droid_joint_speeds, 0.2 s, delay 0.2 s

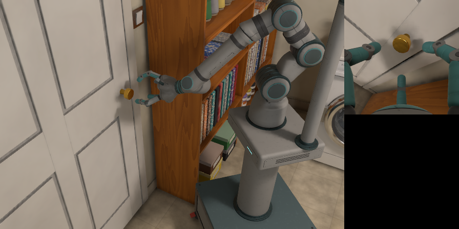R joints 12 -37 64 110 47 -32 47, 505 -263 956, 75 -55 -37, -53 -83 16, 96, tips 0 -58 179, 50 29 179, -50 29 179. Camera 700 1051 1844, -19 -77 -61, -97 25 -1

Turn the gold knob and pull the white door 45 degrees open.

[0.01, 0.02, 0.01, -0.03, -0.01, 0.00, 0.01, 0.49, 0.000, 0.000, 0.000, -0.012, -0.005, 0.000, 0.005, 0.000, -0.002]
